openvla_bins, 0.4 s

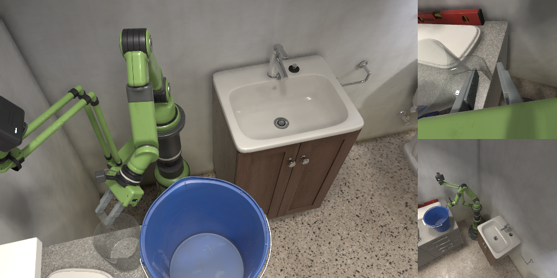R -294 219 977, -56 80 21, -65 -58 49, 38. Camera 1906, -1 -60 -80

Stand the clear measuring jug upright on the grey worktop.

153 87 113 128 128 128 93
